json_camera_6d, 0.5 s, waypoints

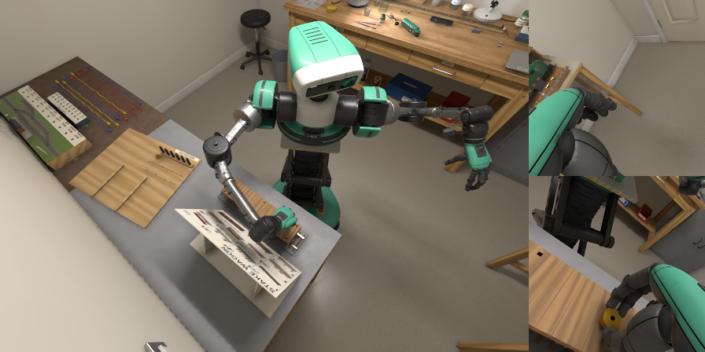R 66 180 943, 9 51 86, 65 -68 34, 19, tips 14 31 124, 23 65 125, 6 63 125, -10 40 64, -21 39 57. L 712 -4 910, 5 54 84, -28 -80 53, 96, tips 15 12 123, 21 -106 124, 4 -106 125, -13 -107 122, -28 -104 102. Base. Camera 1826, -5 -55 -84
{"right": {"position": [0.066, 0.180, 0.943], "rotation": [-0.752, -0.530, 0.392, 0.653, -0.679, 0.335], "gripper": 0.019, "thumb": [0.014, 0.031, 0.124], "index": [0.023, 0.065, 0.125], "middle": [0.006, 0.063, 0.125], "ring": [-0.010, 0.040, 0.064], "little": [-0.021, 0.039, 0.057]}, "left": {"position": [0.712, -0.004, 0.910], "rotation": [-0.959, 0.260, -0.109, -0.277, -0.799, 0.533], "gripper": 0.096, "thumb": [0.015, 0.012, 0.123], "index": [0.021, -0.106, 0.124], "middle": [0.004, -0.106, 0.125], "ring": [-0.013, -0.107, 0.122], "little": [-0.028, -0.104, 0.102]}, "base": [0.000, 0.000, 0.000]}

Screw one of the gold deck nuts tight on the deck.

{"right": {"position": [0.066, 0.178, 0.944], "rotation": [0.227, -0.821, 0.523, 0.968, 0.133, -0.211], "gripper": 0.004, "thumb": [0.017, 0.045, 0.120], "index": [0.023, 0.057, 0.123], "middle": [0.006, 0.057, 0.123], "ring": [-0.010, 0.040, 0.059], "little": [-0.021, 0.040, 0.053]}, "left": {"position": [0.712, -0.005, 0.910], "rotation": [-0.959, 0.260, -0.109, -0.277, -0.799, 0.534], "gripper": 0.096, "thumb": [0.015, 0.012, 0.123], "index": [0.021, -0.106, 0.124], "middle": [0.004, -0.106, 0.125], "ring": [-0.013, -0.107, 0.122], "little": [-0.028, -0.104, 0.102]}, "base": [0.000, 0.000, 0.000]}
